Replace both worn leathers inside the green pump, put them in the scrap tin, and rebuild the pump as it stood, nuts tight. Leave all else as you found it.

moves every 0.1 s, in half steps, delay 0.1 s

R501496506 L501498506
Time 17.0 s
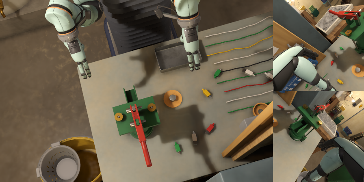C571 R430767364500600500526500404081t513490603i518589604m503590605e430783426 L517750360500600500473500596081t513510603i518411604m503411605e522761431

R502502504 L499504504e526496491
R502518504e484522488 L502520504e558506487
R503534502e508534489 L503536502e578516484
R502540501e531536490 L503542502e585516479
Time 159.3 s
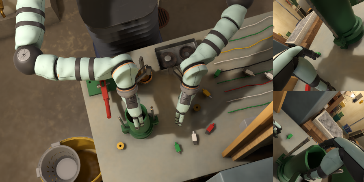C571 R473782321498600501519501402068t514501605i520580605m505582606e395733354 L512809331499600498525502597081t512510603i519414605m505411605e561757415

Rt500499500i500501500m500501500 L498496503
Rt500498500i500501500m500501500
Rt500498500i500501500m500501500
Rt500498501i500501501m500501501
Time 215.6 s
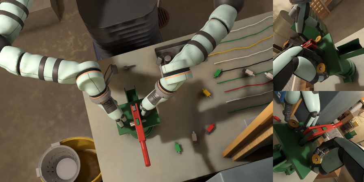C571 R459773318501600502524501403022t512523604i520557605m506558605e378719357 L487773325501600500593499536023t514479604i520443606m505443605e544736395

R500498503498610503500t499500500i500499500m500499500 L499498502500610503500t499500500i500501499m500501500
R499496502t499499500i500501500m500501500 Lt500501500i500501499m500499500
R498494503498474503500t500498500i500501500m500502500 L497496505500474500500t500502500i500500499m500498500
R499494504499412502500t500498500i500503500m500503500 L498496506501410498500t500503500i500499500m500496500
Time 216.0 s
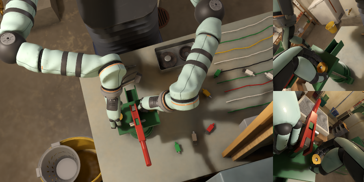C571 R459773318500600501508501400026t511521604i520558606m506560606e387715356 L486773324500600500598500520025t513480604i521442605m505443605e536736391

R498496503498392499500t500497500i500503500m500503500 L498496506500390500500t500503500i500498500m500496500
R496498502498388499500i500503500m500503500 L499496504500388500500t500503500i500497500m500495500
R496498499500390500500 L498496503499390502500t500503500i500498500m500497500
R497496498501390498500 L498498503499392502500t500502500m500499500
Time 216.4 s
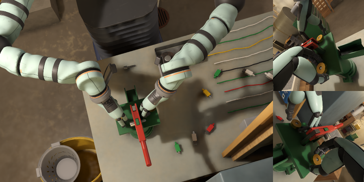C571 R459773318498600501572502431031t511519604i520561606m506563606e373724358 L486773325501600501559499581032t513483604i521439605m505438605e549730398

R500496497500390497500t501499500m500499500 L499496502499392502500t500501500
R501496498500390497500t502499500m500499499 L499496502499390502500i499499500
R502498501501390498500 L499496502500390500500
R500498503501390498500t501504501i500495500m500494500 L499496502500390497500t500495500i500504500m500505500
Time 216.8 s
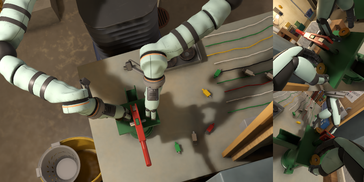C571 R459773317499600500600501507031t512518604i520561606m506561605e378732356 L486773325499600501481499598033t513484604i520439605m505438605e541721394

R502496504501390498500t501512498i499493499m500494499 L500496503500390497500i500504500e402456465
R504496505500438500500t503529490i498485496m499487495 L502494504500440497500t500495500m500505500
R502496504499528502500t506542477i497478491m499479490 L501494506500528497500t500496499m500502499
R502494504500590503500t504535482i498482493m499483492 L501496506500588500500t502482495i499507498m500508497
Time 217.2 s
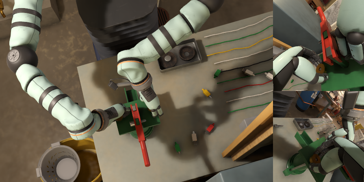C571 R459773317499600500595500532019t513524604i520556605m506556604e386734355 L486773324500600500456500590024t513479604i520443605m505443605e533716390

R501494506499608502500t503528488i498485495m499486495 L501496506500608500500t503469488i498514496m499514494
R502494504500610500500t502521492i498489497m499490497 L502496504500610500500t503466484i498516494m499517492
R502496504500610500500t502513496i498493498m500494498 L503496502502612501500t502468486i498515495m499518492
R502496504500610500500t502509498i498495499m500496499 L504496501500612503500t500473488i498513496m500517493
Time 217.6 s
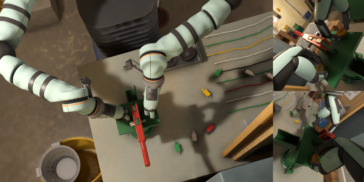C571 R459773318498600501588502452020t511524604i521556605m505557605e372727358 L486773325501600501537498593018t516475604i520446604m504444604e547725397

R502496504498610499500t502506498i499497499m500497499 L506496499499610502500t498478491i499510497m501513495
R500496503498612499500t503504499m500497499 L504496501499610502500t496483494i499507498m501509497
R499496502498612499500t503503500i499498500m500498500 L503496500500612503500t493488496i499504499m501506498
R502496501499612502500t501501500i499498500m500498500e583458490 L501496498500612503500t497494499i499502500m500504499
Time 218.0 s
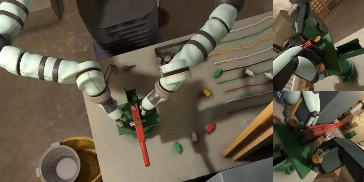C571 R459773318501600501524501403023t513523604i520558605m505558605e378718357 L486773325501600501593499536020t517476604i520444605m505444605e545735395

R502496501499610502500t499500500i500499500m500499500 L500496500500610503500t500499500i500501500m499501500
Rt499499500i500500499m500500499 L499498502500562503500t501500500i500500499m499500500
R499496502499474502500t499498500i500501500m500501500 L497498500499474502500t500501499i499500499m500499499
R498496503499412502500t500498500i500502500m500502500 L499496502498412499500t499502499i499499499m500498499
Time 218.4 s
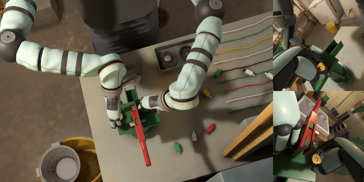C571 R459773318500600502508502400025t511521604i520558605m505560605e387714356 L487773324501600501598499521023t518478604i520442605m504443605e536736391

R498496503497392500500t500497500i500503500m500503500 L498496503498392499500t499502500i499499500m500497499
R496496502498390499500m500503500 L497496505499390502500t500504500i500497500m500495500
R497496500500388497500t500497500m500502500 L498496503499390502500t500503500m500497500
R498496499500390497500m500501500 L499496504499392502500t499503500i500498500
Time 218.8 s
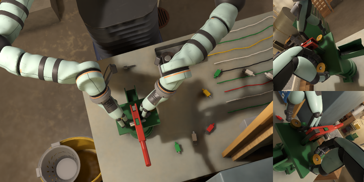C571 R459773318499600501573501431030t511519604i520561605m505562605e373723358 L486773325501600501559499581029t517481604i520440605m504439605e549729397

R498498499500392497500t501498500i500501500m500499500 L499496502499392502500t497502500m501500500
R501496498501390498500 L499496502499390502500t496501501i500500501
R500496500501390498500 L499496502499390502500m501499501
R500498503501390498500t501505500i500496500m500495500 L502496501498388499500t497496501i500503501m501504501e415458465
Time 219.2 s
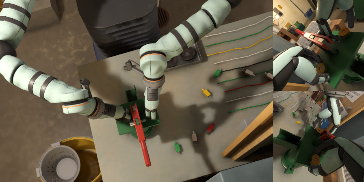C571 R459773317499600500599501517032t512517604i520561605m505561605e378732356 L486773325499600501471499596032t514483605i520439605m505439605e541719394

R502498504501390498500m500495500 L500496503500388497500t499495500i500505500
R504496505501414498500i500496500 L499494504500414497500t499497500i500502500m500503500
R504496505500458500500t500504499i499499500m500498499 L499494504500460497500t501488497i500506499m500505498
Rt501518494i498492498m500491496 L499496504501490498500t502477492i499510497m500509496
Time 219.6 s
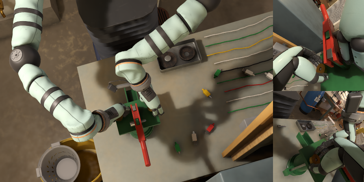C571 R459773317501600501579499562024t513521604i520557605m505557605e394734354 L486773324500600500429500571023t513479604i520444605m505443605e526713389

Rt503532486i498485495m499485493 Lt502482495i499508498m500507497
Rt504534485i498485495m499484493 Lt501483495i499508498m500508497
R502496504499524502500t503532486 L502496504500524500500
R502496504499570502500t502529488i498487496m500486495 L502496504500568500500t501485496i499507498m499507498
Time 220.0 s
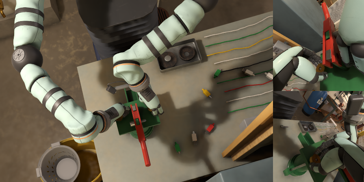C571 R459773317500600500583500556019t514524604i520555604m504555604e392734355 L486773324500600500434500575021t513477604i520445605m506443605e528713389

R502496504499600502500t501524491i499490497m501489496 L502496504502600501500t501486496i499506498m499506498
R502496504500608500500t501518494i499492498m501492498 L502498504502610501500t501488497i499505499m500505499e585540533
R500496503501610498500t501513496i499495499m501494498 L503498502499610502500t500491498i499504499m500504499
R500496503501610498500t501509498i499497500m500496499 L503498502499610502500t500492498
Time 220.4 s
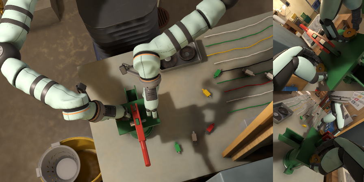C571 R459773317499600500598501481020t513523604i520556605m505556605e374729357 L486773325501600501506499600021t513477604i520444605m505443605e545721395

R500498503500610500500t501506499i499498500m500497499 L503498502500610503500t499493498i500503499
R500498503500610500500t501504499i500499499m500497499 L502498501500610503500m500503499
R500498503498610499500t501503499i500499499m500498499 L502498501500610503500t499494499
R500498503497610500500t501502500i500499500 L502496501500610503500t499491498i500504499m500504499
